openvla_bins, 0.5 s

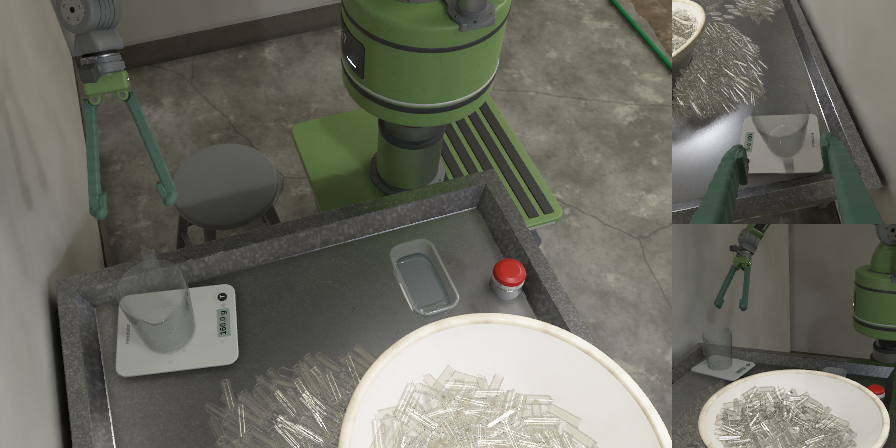R -343 -38 1254, 16 96 24, -97 20 -14, 94. Camera 1226, -1 -60 -80

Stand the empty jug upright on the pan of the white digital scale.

done
